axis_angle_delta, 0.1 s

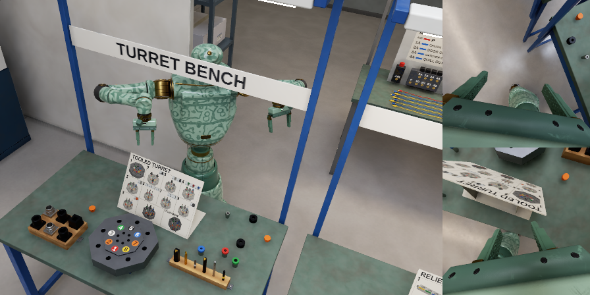R 369 -354 316, 29 -3 -96, -10 -99 0, 58. L 339 367 330, 31 11 -94, 30 -95 -1, 110. Base. Camera 1892 -368 1511, -75 20 -63, 20 98 7

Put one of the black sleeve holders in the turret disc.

right position: -0.1 0.1 0.1; rotation: -0.50 -0.87 -0.07 0.1
left position: -0.1 0.1 0.0; rotation: -0.83 -0.55 -0.05 0.1
base: 2.1 -2.1 2.1
